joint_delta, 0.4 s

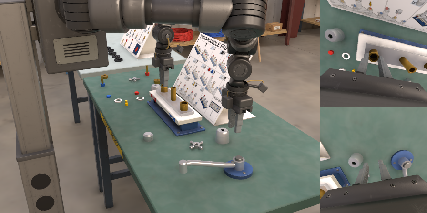R joints 90 32 -120 96 -60 -3 -27, 514 -269 952, 0 0 -100, 1 -100 0, 29. L joints 88 23 -113 114 -69 -11 0, 432 163 972, 0 0 -100, 1 -100 0, 27. Torso joints 883. Base. Camera -69 -1150 1505, 31 85 -42, 94 -35 -2

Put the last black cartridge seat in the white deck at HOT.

R500500500501499499502500 L517525504518493512493505 B500500500
